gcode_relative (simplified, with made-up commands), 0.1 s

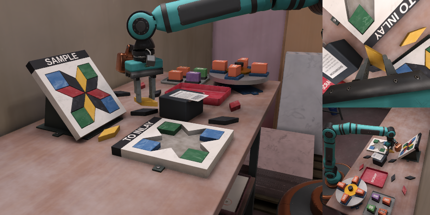R 587 504 91, 1 0 -100, 24 97 0, 38. Camera -80 1077 367, 68 -65 -34, -70 -71 -3

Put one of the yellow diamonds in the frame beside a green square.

G91 G1 X-23.1 Y7.5 Z-1.3 A-0.1 B-0.2 C-2.0 S27.9
